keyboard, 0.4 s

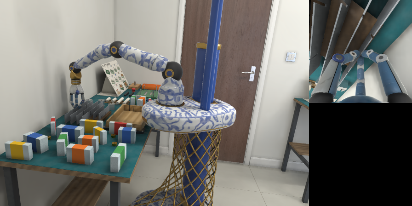R -477 480 1469, 1 100 0, -99 0 14, 5, tips 0 -11 147, 9 6 147, -9 6 147. Base. Camera 1342, 1 28 96, 100 -5 0

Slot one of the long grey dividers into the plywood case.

> d1 r15 x5 thumb 0 15 -8 index -17 -9 -13 middle 19 -11 -12
